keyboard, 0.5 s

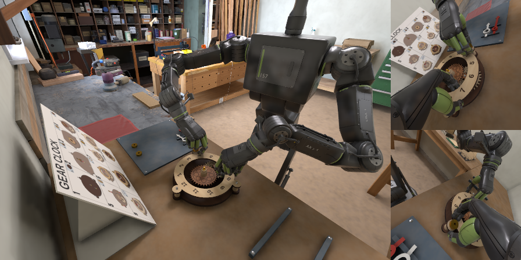R 8 454 567, 0 100 0, 82 0 -57, 33, tips 15 23 124, 24 71 125, 6 71 125, -10 40 66, -21 39 60. L 127 467 450, -2 100 0, 100 2 -5, 26, tips 15 -27 124, 24 -67 125, 6 -68 125, -10 -43 56, -22 -42 51. Base. Camera 1362, 1 54 84, 100 -2 0

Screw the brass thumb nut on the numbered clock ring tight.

R> r1 s1 q25 x1 L> x15
